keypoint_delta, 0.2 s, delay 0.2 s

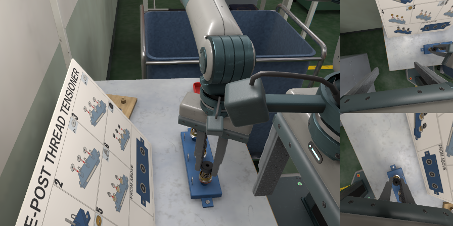R 92 478 378, 0 100 -1, -93 0 38, 25. L 137 309 142, 0 100 0, -10 0 99, 128. Base. Camera 555, 2 66 75, 100 -2 0

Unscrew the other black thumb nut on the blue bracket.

R500500500491500468509500535 L500500500 B500500500
